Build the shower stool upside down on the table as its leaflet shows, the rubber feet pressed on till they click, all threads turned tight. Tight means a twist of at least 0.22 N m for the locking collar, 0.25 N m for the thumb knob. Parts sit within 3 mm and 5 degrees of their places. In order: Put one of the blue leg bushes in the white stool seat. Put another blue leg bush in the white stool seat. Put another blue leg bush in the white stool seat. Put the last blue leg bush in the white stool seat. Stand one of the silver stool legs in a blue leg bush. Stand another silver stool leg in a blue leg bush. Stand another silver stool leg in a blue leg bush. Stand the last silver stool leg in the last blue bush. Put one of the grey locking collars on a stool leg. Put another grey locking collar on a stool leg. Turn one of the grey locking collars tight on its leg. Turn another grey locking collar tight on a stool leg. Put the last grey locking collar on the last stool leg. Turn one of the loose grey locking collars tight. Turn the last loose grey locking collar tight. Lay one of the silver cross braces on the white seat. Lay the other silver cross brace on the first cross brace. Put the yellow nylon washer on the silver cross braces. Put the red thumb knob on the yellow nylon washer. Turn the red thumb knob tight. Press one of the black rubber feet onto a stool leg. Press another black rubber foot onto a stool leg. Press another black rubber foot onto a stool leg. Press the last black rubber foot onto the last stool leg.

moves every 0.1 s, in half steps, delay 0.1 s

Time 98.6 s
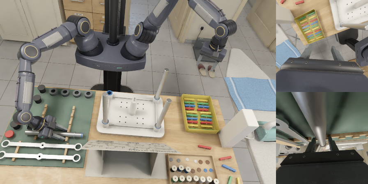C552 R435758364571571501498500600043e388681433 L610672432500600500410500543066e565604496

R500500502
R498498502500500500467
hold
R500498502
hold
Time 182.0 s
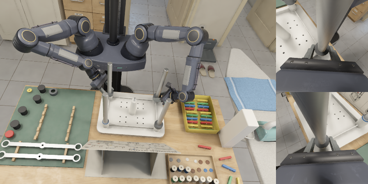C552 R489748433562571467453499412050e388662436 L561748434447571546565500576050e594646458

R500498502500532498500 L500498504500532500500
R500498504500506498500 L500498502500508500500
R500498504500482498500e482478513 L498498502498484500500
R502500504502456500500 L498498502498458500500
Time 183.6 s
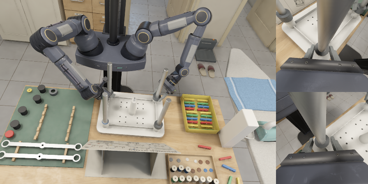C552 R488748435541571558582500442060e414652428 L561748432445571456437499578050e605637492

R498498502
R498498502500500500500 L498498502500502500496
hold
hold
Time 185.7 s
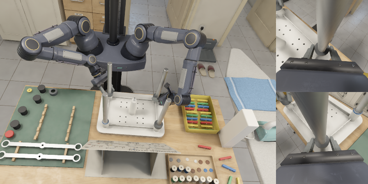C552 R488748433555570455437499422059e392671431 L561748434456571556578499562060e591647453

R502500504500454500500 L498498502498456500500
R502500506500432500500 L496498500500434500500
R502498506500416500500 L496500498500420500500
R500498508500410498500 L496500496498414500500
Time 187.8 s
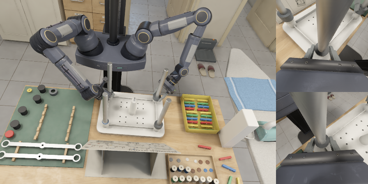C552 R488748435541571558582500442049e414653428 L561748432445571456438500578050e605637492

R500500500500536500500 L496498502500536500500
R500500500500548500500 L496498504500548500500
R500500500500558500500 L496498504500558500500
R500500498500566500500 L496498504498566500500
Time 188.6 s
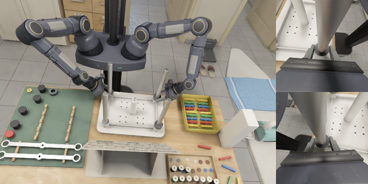C552 R489748434569571514520500402050e396649436 L561748433430571505507500600050e600641472

R496498494500578500500 L498498508500580500506e470524429
R496498494500572498506e472574491 L498498510500576502500
R496498494500566498500 L500498508500568502500
R496498494500556500500e507570476 L500498508500558500500
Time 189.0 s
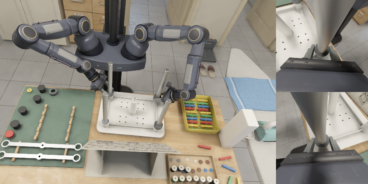C552 R489748434567571477467500406050e389659436 L561748434442571540557500582050e595645459

R496498494498548500505 L500500506500546500500
R496498496498534500500 L498500506500534500500
R496500498500522500500 L500500504500522500500
R498500498500514500500
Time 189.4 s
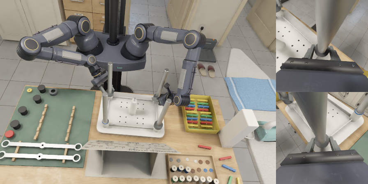C552 R489748433557570457439500420050e391671432 L561748434458571557580500559050e590647452

hold
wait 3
R498500498500502500519 L500500502500504500519
hold
hold
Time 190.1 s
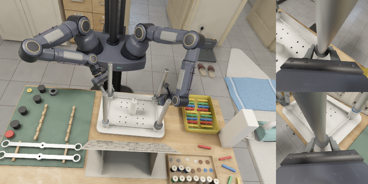C552 R488748433554571454435500424049e392673431 L561748434460570559583500556050e590648451

hold
hold
hold
hold
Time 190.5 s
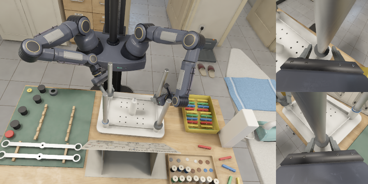C552 R488748433554571454435500424049e392673431 L561748434461570559584500555069e590648451

hold
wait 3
R500498502
hold
hold
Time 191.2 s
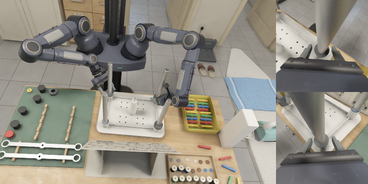C552 R488748433554571454435500424068e392673431 L561748434461570560584500555069e590648451

hold
hold
hold
R502500502
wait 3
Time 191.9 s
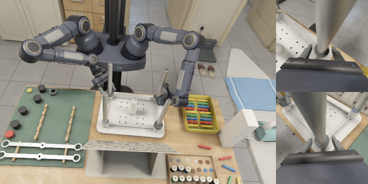C552 R489748433554571454435500424068e393673431 L561748434461570560584500555069e590648451

R477490517 L513490480
R457480531e459484527 L525484461498498500500
R441466518502500502500e443440546 L527482453498484500500
R436456490506502506500e444392566 L525486455500468500497
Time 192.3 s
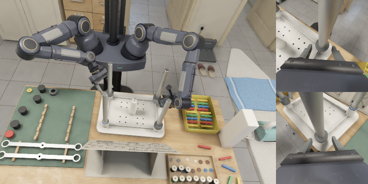C552 R483746436554571454435501424068e389672433 L565746429460571558583500556069e589649450

R431454464510506510500e463350583 L521488457500450500500
R430460448514512514500e497340586 L513492458500440500500
R420468440515526520500e528352575 L507492454500434500500
R416482441515540522500e548386553 L503492454500436500500
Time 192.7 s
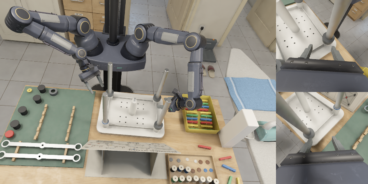C552 R468737428544579457430500429068e382644449 L568744419442571540557500582066e593651453

R413496451511554524500e551428526 L497492452498434500500
R417506465509560524500e544464501 L493492454498434500500
R419512478507566524500e535490481 L491492454500432500500
R422516488507566522500e529506469 L489490456500434500500
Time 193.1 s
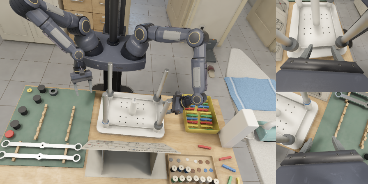C552 R451737419513587453408492461068e391627456 L568743409430571509512500599066e597648459

R426520498505568520500e525518463 L489490458500434500500
R430522504504568516500 L491490460498434500500
R432524508500568512500 L493492462498434500500
R432524512496568510500 L497492466500436500500
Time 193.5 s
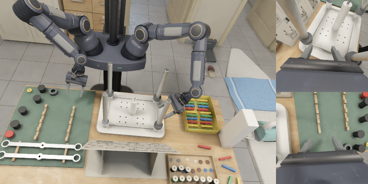C552 R436741418480589459402481508068e396629450 L566742400434571475465500594066e598642466

R429524518492568508500 L497494468500438500500
R429524522486568504500e493534478 L499498470500442500500
R429522526478566501500e483536481 L499498474498448498500
R427520528472564503500e482536483 L499500478498454498500
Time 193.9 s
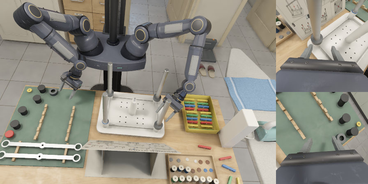C552 R422746422458585468419480555068e397635445 L565741393450571449428499570066e598638471

R427514532470562505500e484534486 L498502484500464500500
R431510534468560507500e484534486 L498504486500472500500
R437504532472560509500e488530488 L493506482500484500500
R445502530480560509500e492524492 L487508478
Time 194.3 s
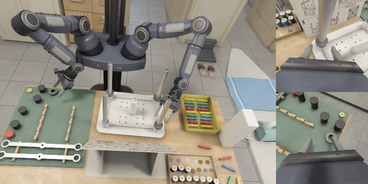C552 R407749429441576473451493587068e393642442 L565742389465571439413500550066e601641474

R457500527488554508500e490518496 L488504484
R469502521492548506500
R484504516496540504500
R490506512498532502500
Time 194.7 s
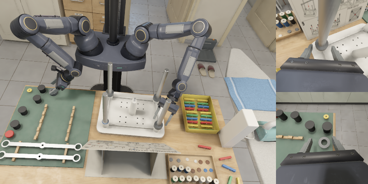C552 R399749433430571491487500599068e391646441 L563743386465571439413500549066e601643471

R496510508500522500500
R498512504500512500500
R500508502500506500500
hold
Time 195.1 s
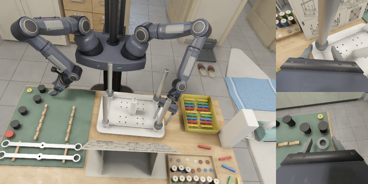C552 R398752435429571501502500600068e391649439 L563743386465571439413500549066e601643471

hold
hold
R498500502
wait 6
R500518504
R502538506
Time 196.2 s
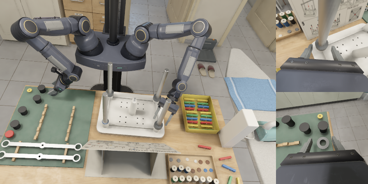C552 R398752435429571502502500600068e391649439 L563743386465571439413500549066e601643471

R502542504
R500536502
R498520502
hold
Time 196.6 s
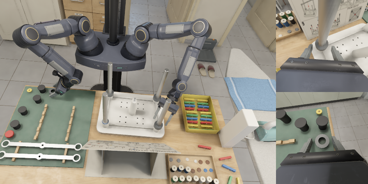C552 R399760435429571502502500600068e392656435 L563743386465571439413500549066e601643471

hold
R500498502500500500465
hold
hold
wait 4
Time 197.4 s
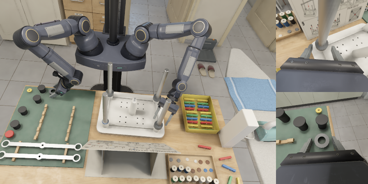C552 R398760435429571502502500600068e392657435 L563743386465571439413500549066e601643471

hold
hold
hold
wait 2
R500474502e492480512
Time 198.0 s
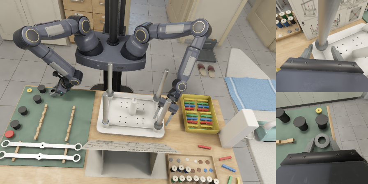C552 R398760435429571502502500600048e392657435 L563743386465571439413500549066e601643471

R502450498500496500500
R511448478498480498500
R521462453498462496500
R534468427498448494500
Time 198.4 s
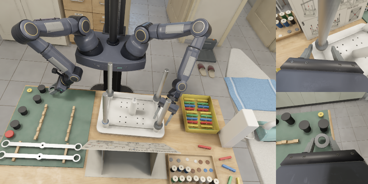C552 R399753433430571497496500600048e392650438 L563743386465571439413500549066e601643471

R545468411496440490500e505460518
R551464411496436486500e493456530
R553460418496434486500e487452540
R554454424496434488500e487450546
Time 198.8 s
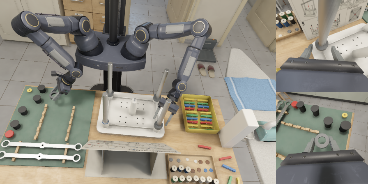C552 R408746416442575469457504590048e393642442 L563743386465571439413500549066e601643471

R556448430494432488500e484450554
R554444440492434492500e484450556
R556440446492432494500e486452558
R558434450490432498500e490456558
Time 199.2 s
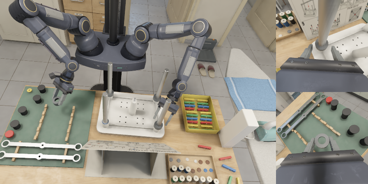C552 R419736401469577445421511560048e390631453 L563743386465571439413500549066e601643471

R559428456486434498500e492458558
R559426464484434500500e494462556
R561424470484434500500e494468552
R563422476482436499500
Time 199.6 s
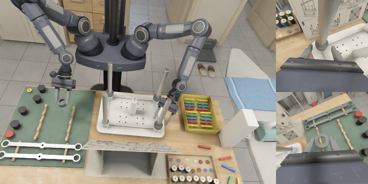C552 R432722391500572430402514514048e389622464 L563743386465571439413500549066e601643471

R567418480480438499500
R573412484482436499500
R576410488486434500500
R580408494488434502500
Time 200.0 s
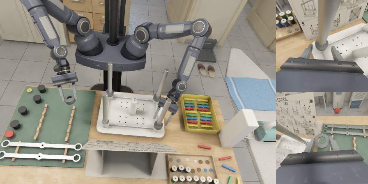C552 R446705386533563430406512467048e389617474 L563743386465571439413500549066e601643471

R584410499492434504500
R588414501496436508500
R588420503500434512500
R582434504502434514500
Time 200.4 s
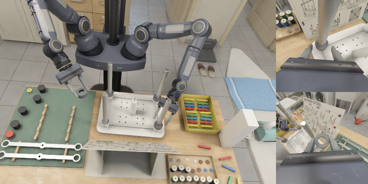C552 R464686384561561449433506426048e395612475 L563743386465571439413500549066e601643471

R574448504502436514500
R568460504500440512500
R562472504498440510500
R546488503498448506500
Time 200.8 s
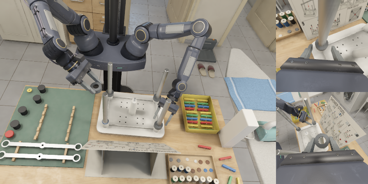C552 R480674384571568481473501404048e402616462 L563743386465571439413500549066e601643471

R532498503498454504500
R520504505498464502500
R510510504500470500500
R504518504500482500500
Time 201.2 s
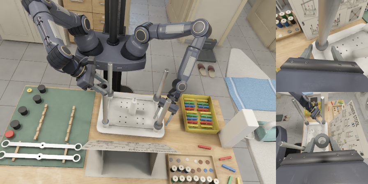C552 R488673384570571505507500400048e407623449 L563743386465571439413500549066e601643472

R500524502
hold
hold
R498500504
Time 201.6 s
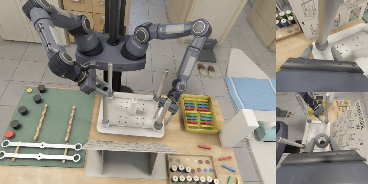C552 R489677384570571510515500401048e408626446 L563743386465571439413500549066e601643472

R498500504500498500500
hold
hold
hold
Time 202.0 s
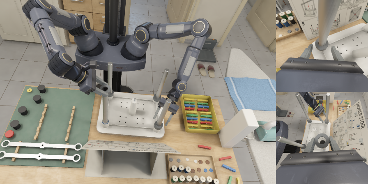C552 R488677384570571511516500401048e408626446 L564743386465571439413500549066e601643472

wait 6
R496512502
R496526502500500498500
R496532500
R496528500
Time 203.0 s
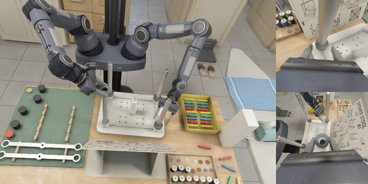C552 R488680384570571511516500401048e408627445 L564743386465571439413500549066e601643472

R496518502
R498508502
R500502502
hold
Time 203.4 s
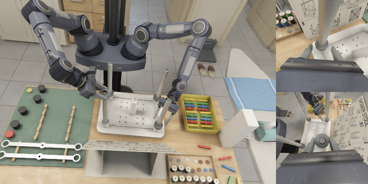C552 R488685384570570511516500401048e407629444 L563743386465571439413500549066e601643472

R498500502
R498502502
R498504502
R498504504
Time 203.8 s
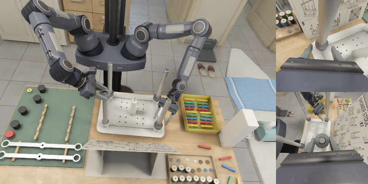C552 R488685384570570511516500401048e407629444 L564743386465571439413500549066e601643472

R498504504
R498506502
R498508502
R498508502
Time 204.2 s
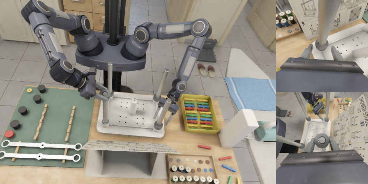C552 R488686384570570511516500401048e407629444 L564743386465571439413500549066e601643472

R498504502
hold
hold
R498526502 L492506490500498500495
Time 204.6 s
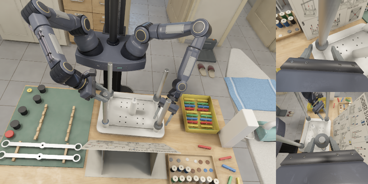C552 R488688384570570511516500401048e407630443 L564743386465571439413500549066e601643472

R500556502 L487512478
R498584502 L485516474
R498600502 L489512480
R498608504 L490506490
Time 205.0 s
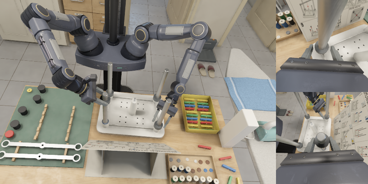C552 R488698384570570511516500401048e406634441 L562745382465571439413500549061e601646468

R498608502 L496500498498500500487
R498606502
R498606502 L498498502
R498594502 L498498502500500498496
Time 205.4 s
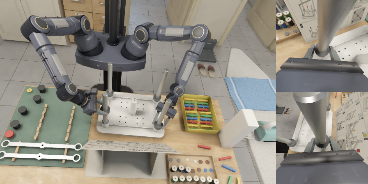C552 R488721384570570511516500401048e405645434 L561746380465570438413500549050e601648467

R498574502
R498556502
R498542502
R498534502
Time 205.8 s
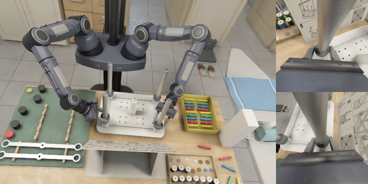C552 R488738384570570511516500401048e405655429 L561746380466571438413500549050e601647467

R498530502
R498522502
R498516502
hold
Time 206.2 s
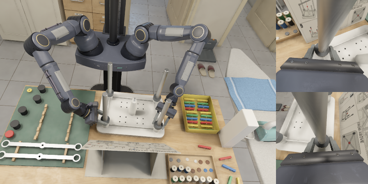C552 R488745384570570511516500401048e405660428 L561746380466571438413500549049e601647466

R498502502
hold
hold
R500500502500510500508 L500498504500510500500
R500500502500522502500 L498496504500522500500
